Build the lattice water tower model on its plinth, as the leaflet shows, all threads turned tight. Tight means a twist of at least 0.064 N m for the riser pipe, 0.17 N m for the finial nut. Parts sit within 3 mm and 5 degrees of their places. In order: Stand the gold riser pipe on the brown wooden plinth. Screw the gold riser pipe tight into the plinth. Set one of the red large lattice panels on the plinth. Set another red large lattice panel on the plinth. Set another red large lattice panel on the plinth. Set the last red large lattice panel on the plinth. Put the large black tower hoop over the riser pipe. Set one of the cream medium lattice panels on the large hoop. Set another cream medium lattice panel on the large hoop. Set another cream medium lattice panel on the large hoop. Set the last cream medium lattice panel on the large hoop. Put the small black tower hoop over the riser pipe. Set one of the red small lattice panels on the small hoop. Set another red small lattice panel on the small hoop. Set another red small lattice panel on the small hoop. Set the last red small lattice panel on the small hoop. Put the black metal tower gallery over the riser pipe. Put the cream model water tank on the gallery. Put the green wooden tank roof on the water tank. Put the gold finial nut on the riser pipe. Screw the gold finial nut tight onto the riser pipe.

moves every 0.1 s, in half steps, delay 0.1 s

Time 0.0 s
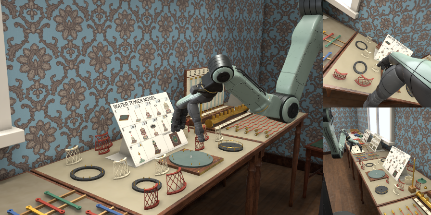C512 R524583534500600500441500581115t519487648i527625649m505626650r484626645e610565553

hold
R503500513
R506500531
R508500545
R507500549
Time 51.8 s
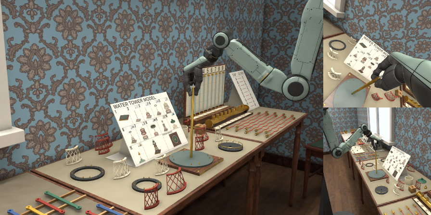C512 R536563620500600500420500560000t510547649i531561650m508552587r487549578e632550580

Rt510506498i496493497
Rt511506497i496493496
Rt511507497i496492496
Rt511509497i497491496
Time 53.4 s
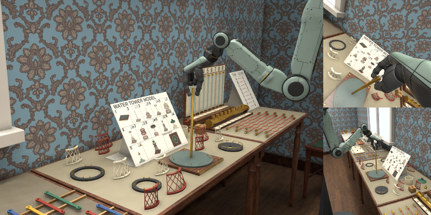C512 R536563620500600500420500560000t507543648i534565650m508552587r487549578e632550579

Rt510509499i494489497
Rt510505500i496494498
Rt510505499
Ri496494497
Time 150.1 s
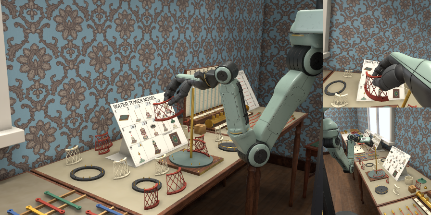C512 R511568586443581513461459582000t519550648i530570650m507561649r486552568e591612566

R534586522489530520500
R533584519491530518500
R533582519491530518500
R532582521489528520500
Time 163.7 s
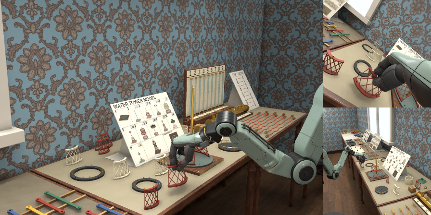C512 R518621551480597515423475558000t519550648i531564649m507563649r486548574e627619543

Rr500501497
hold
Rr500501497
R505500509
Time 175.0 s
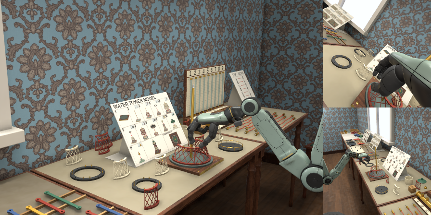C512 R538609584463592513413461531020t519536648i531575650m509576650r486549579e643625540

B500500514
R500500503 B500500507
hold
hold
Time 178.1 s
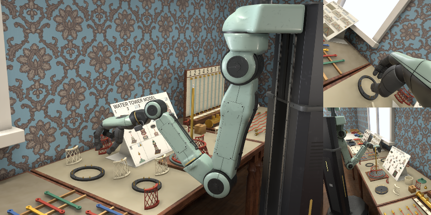C512 R446609567463592511412462527024t519534648i531577650m509578650r486549579e553625527

hold
hold
hold
R492502517501504498500
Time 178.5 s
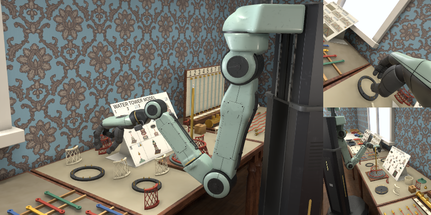C512 R446609567463592511412461527024t519534648i531577650m509578650r486549579e553625527

R486502537504510495500
R478502556507516495500
R468504572509522492500
R462504585513526490500
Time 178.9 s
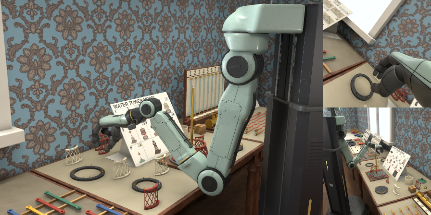C512 R443609577467593517414463534024t519534648i531577650m509578650r486549579e548624530

R462502592514530488500
R462502595514532488500
R464504596516532490500
R464504596517532488500
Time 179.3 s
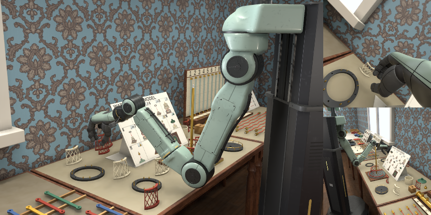C512 R435610599482593532420467550024t519534648i531577650m509578650r486549579e534620537

R465504598517532488500
R467504599517530488500
R469506599517530488500
R471510600517530488500
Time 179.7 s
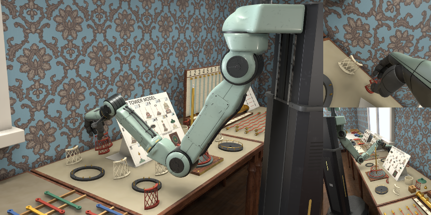C512 R428612621500590545430468564024t519534648i531577650m509578650r486549579e521613544

R474512600516528490500
R481516597515524491500
R486518594512522494500
R491522588511518496500
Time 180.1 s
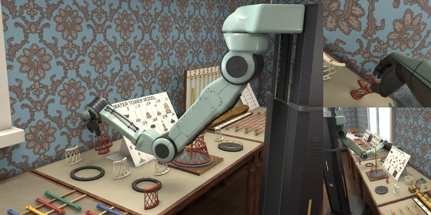C512 R424615644517584551442467574024t519534648i531577650m509578650r486549579e508603552

R494524577510514498500
R498522560506510499500
R499516543503506500500
R500510523
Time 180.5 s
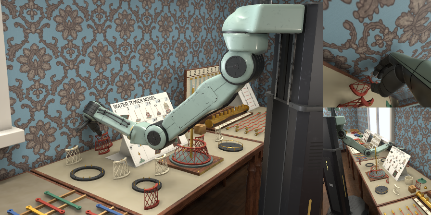C512 R424619658525581553449465578024t519534648i531577650m509578650r486549579e501593560

R499502507502500501500
hold
hold
R503516503
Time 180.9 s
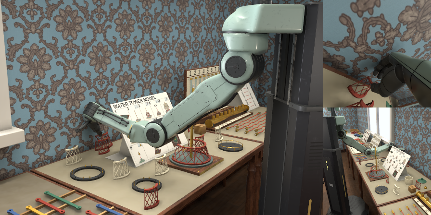C512 R424620661525581553450464578024t519534648i531577650m509578650r486549579e500591562

R505532507502502501500
R507536508
R505530507
R503518503
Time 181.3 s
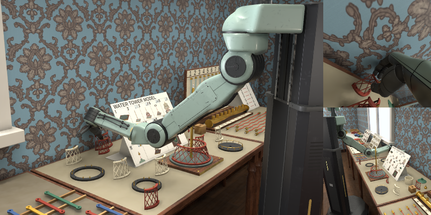C512 R425627662525581554451463579024t519534648i531577650m509578650r486549579e501592562

R502504501
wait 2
R500500500t500501500m500498500
Rt500504500i500496500m500495500
hold
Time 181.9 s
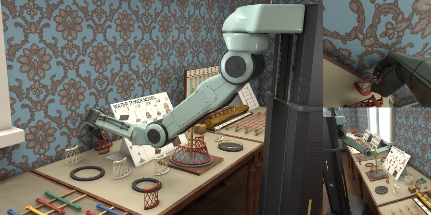C512 R425628663525581554451463579023t519535648i531577650m509577650r486549579e501592562

Ri500496500m500495500
Rt500503501i500496501m499500500
Ri500496501
Rt500504500i500495500m500502500
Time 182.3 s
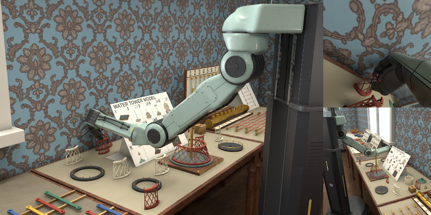C512 R425628663525581554451463579014t519539649i531572650m508573650r486549579e501592562

Rt500506500i500493500
Rt500506500i500493500
Rt500505500i500494500
Rt500505500
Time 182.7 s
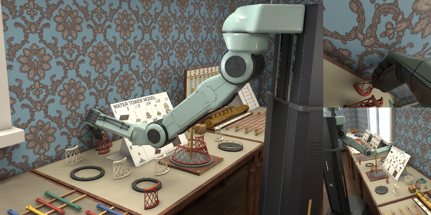C512 R425628663525581554451463579005t519545649i531565651m508574650r486549579e501592562

Rt500502500i499497499m500499500
Rt501508497i498494497m500496498r500500499
Rt502514494i498491496m499493497r500500496
Rt502518493i498491497m499492497
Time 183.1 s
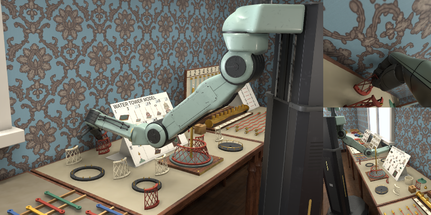C512 R425628663525581554451463579001t519547649i530561650m508573649r486549579e501592562

Ri498493498r500500496
R500496500r500500497
R498482496t503513495i499494497m500495498r500500497
R497468495t502511496i499496498m500497499r500501497
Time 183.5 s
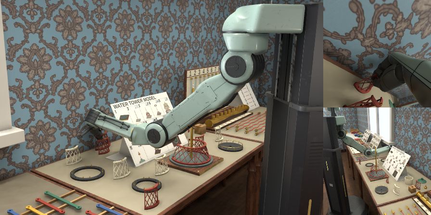C512 R425627663525581553451463579000t519548648i530560650m508571649r486549573e501592562

R497462495r500501497
R498464493r500501497
R498478496t501512496i499494498m500495498r500501497
R498492499t501514495i499493497m500494497
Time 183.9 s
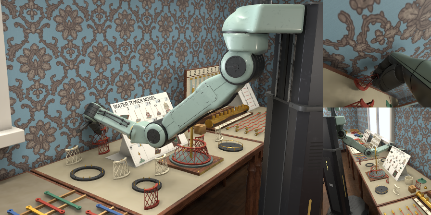C512 R424620661525581554450463579000t520549648i530560649m508571649r486550570e501592562

Ri498493497r500501498
Rt501515494r500501499
R500498497t501515495
R496494489500494500500
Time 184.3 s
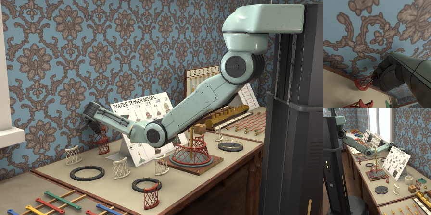C512 R424620661525581554451463579000t519549648i530560649m509571649r486551567e501592562

R489488478497486500500
R479478460495478503500
R471468441495474503500
R464462427493470502500
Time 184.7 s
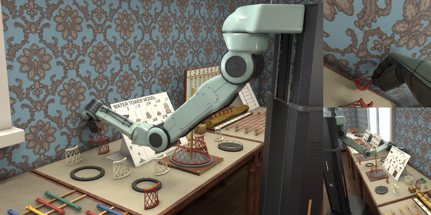C512 R420616655517582554441464573000t519549648i530560649m509571649r486552567e503595560

R457460419490466502500
R455462415490464502500
R458466415490464502500
R459470413490466502500
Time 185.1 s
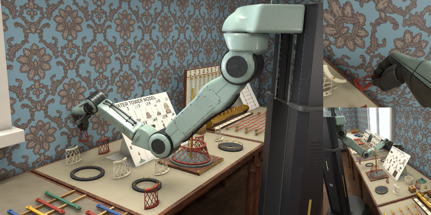C512 R410608637502586552425467557000t519549648i530560649m509571649r486552567e505599555

R459474411490464502500
R462480410490464502500
R464486407490464502500
R468494405490464502500
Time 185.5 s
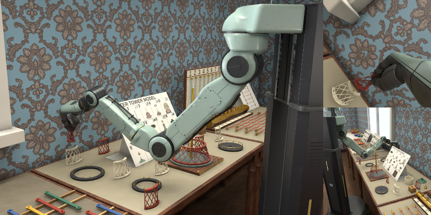C512 R401603616487589545413469537000t519549648i530560649m509571649r486552567e505601551

R472500403490464500500
R479508408490466500500
R484512418492470501500
R489512440494476501500
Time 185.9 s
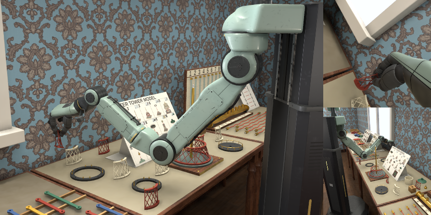C512 R395604595476591534406470515000t519549648i530560649m509571649r486552567e506603547

R495508465496482499500
R500506484496490499500
Ri499494498m499493497
R500500500
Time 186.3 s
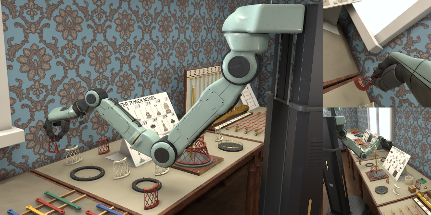C512 R393606588473592529405470505000t519549648i530560649m509571649r486552567e507604545

hold
hold
B495500500
B485500500
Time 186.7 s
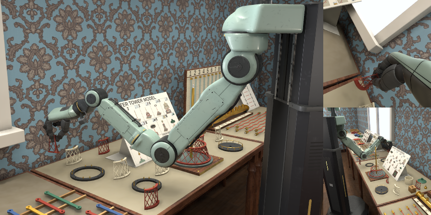C512 R393606588473592529405470505000t519549648i531561650m508571649r486552567e507604546

B474500500
B464500500
B456500500
B450500500
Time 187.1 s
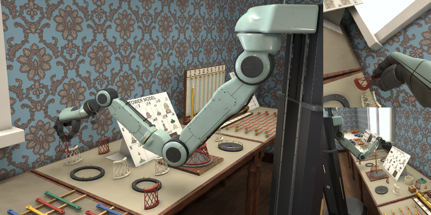C512 R406606590473592529405471505000t519549648i531561650m508571649r486552567e517604547

B446500500
B443500500
B443500500
B446500500
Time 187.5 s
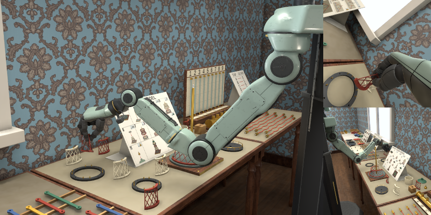C512 R431606593473592529405470505000t519549648i531561650m508571649r486552567e541604550

B451500500
B457500500
B465500500
Rt500514495 B474500500
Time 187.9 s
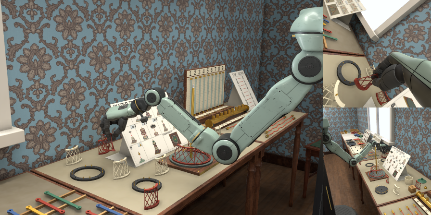C512 R451605595473592529405470505000t519549648i531561650m508571649r486552567e563604553

B484500500
hold
hold
R497498487503496500500
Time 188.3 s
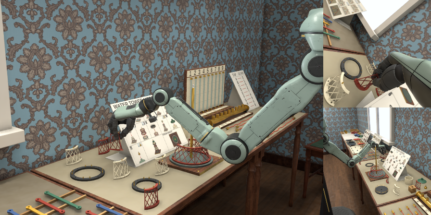C512 R457605596473592529405470505000t519549648i531561650m508571649r486552567e571604554

R500492472507490501500
R502486450512484502500
R501484429514478501500
R499488415517474501500
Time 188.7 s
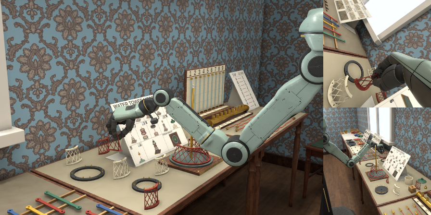C512 R457604588469590532405470494000t519549648i531561650m508571649r486552567e571605551

R500498408518474499500
R504508408520472501500
R508520414520472501500
R511536422520472501500
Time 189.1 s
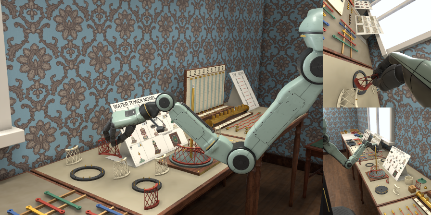C512 R457604568462584538409472470000t519549648i531561650m508571649r486552567e574609543

R511550429519472502500
R514564442519474502500
R515570453517476501500
R514562467514480501500
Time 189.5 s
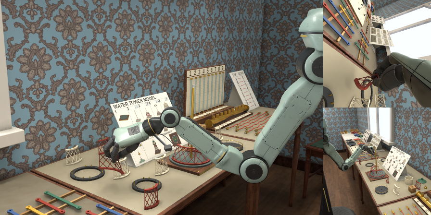C512 R459616554453577542418478448000t519549648i531561650m508571649r486552567e583615537

R511550480512484502500
R506538489506490499500
R503526497503496500500
R500522500500498500500
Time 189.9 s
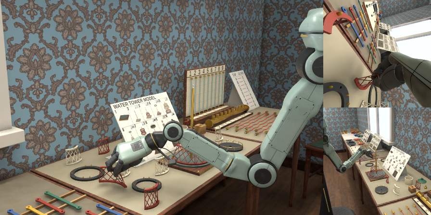C512 R461626550448574543423482439000t519549648i531561650m508571649r486552567e590618535

R502520501
R502512501
hold
hold
